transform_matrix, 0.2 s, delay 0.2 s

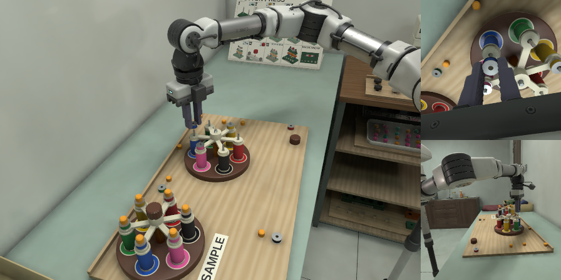R 780 143 134, 0 1 -100, -41 -91 -1, 19. Base. Camera 406 742 576, 39 -71 -58, -89 -45 -5
matrix: 0.911 -0.411 0.004 0.780 -0.411 -0.911 0.005 0.143 0.002 -0.007 -1.000 0.134; gripper: 0.019
base: 0.000 0.000 0.000

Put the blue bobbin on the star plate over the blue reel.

matrix: 0.912 -0.411 0.004 0.780 -0.411 -0.912 0.005 0.142 0.002 -0.007 -1.000 0.128; gripper: 0.000
